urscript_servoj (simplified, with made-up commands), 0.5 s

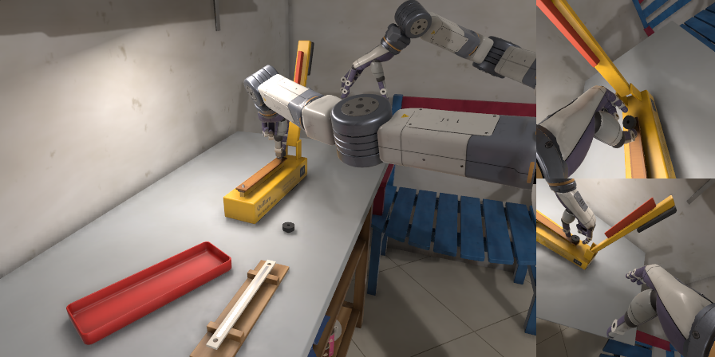R joints 93 62 -70 113 -108 87 -131, 545 -272 222, 0 0 -100, 100 0 0, 96, tips 15 -12 123, 21 106 124, 4 106 125, -13 107 122, -28 104 102. L joints 86 -3 -73 30 98 -68 -44, 704 -75 102, -1 -1 -100, -30 95 0, 23, tips 15 -20 125, 15 -73 125, 6 -43 74, -10 -41 66, -22 -39 59. Torso joints 586. Base. Camera 225 806 475, 46 -78 -41, -87 -50 -3
right: servoj([1.6300, 1.0778, -1.2265, 1.9714, -1.8863, 1.5100, -2.2855])
right: rq_move(0)
right: set_thumb([0.015, -0.012, 0.123])
right: set_index([0.021, 0.106, 0.124])
right: set_middle([0.004, 0.106, 0.125])
right: set_ring([-0.013, 0.107, 0.122])
right: set_little([-0.028, 0.104, 0.102])
left: servoj([1.5093, -0.0610, -1.2710, 0.5293, 1.7150, -1.1807, -0.7599])
left: rq_move(195)
left: set_thumb([0.015, -0.020, 0.125])
left: set_index([0.015, -0.073, 0.125])
left: set_middle([0.006, -0.043, 0.074])
left: set_ring([-0.010, -0.041, 0.066])
left: set_little([-0.022, -0.039, 0.059])
set_torso([0.586])
set_base([0.000, 0.000, 0.0000])

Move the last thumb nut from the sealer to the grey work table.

right: servoj([1.6324, 1.0768, -1.2254, 1.9690, -1.8840, 1.5123, -2.2873])
left: servoj([1.5298, -0.0471, -1.3595, 0.5473, 1.7942, -1.1480, -0.7409])
left: rq_move(219)
left: set_thumb([0.015, -0.025, 0.124])
left: set_index([0.015, -0.064, 0.126])
left: set_little([-0.021, -0.039, 0.059])
set_torso([0.584])
